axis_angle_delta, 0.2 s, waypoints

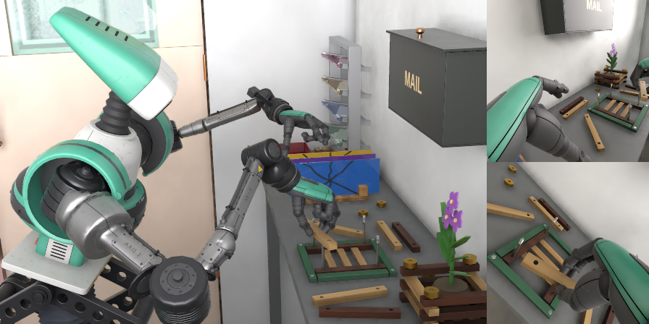R 553 -41 102, 8 5 -100, 90 42 9, 14, tips 16 33 124, 23 62 125, 6 63 125, -10 43 56, -22 42 51. L 524 317 178, 10 -70 -70, -85 30 -42, 96, tips 15 12 123, 24 -105 124, 6 -106 125, -10 -40 66, -21 -39 60. Base. Camera 552 -1305 641, -11 95 -29, 99 10 -4

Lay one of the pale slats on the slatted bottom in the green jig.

right position: 0.3 3.2 0.4; rotation: -0.05 0.00 -1.00 11.5; gripper: 0.1; thumb: 0.1 0.5 -0.1; index: 0.0 -0.3 -0.1; middle: 0.0 -0.2 -0.1; ring: 0.0 -0.1 0.0; little: 0.1 0.0 0.0
left position: 0.0 0.0 0.0; thumb: 0.0 0.0 0.0; middle: 0.0 0.0 0.0; ring: 0.0 0.0 0.0; little: 0.0 0.0 0.0
